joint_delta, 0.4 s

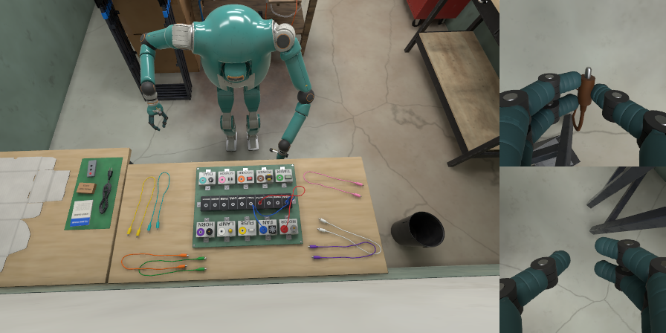R joints -26 48 23 128 51 -60 57, 280 -470 734, 45 1 -89, 59 -75 29, 21, tips 0 -20 146, 12 19 147, -12 18 146. L joints 43 36 -55 62 48 -57 8, 415 264 462, -1 0 -100, -90 44 1, 8, tips 0 15 146, 12 -9 146, -12 -10 147. Torso joints 433. Base. Camera 1056 42 1951, -38 1 -93, 4 100 -1

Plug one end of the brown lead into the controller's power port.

R492526548541534459530501t500500500i500500500m500500500 L500559489616497455467492t500484493i500515493m500512495 B500500500
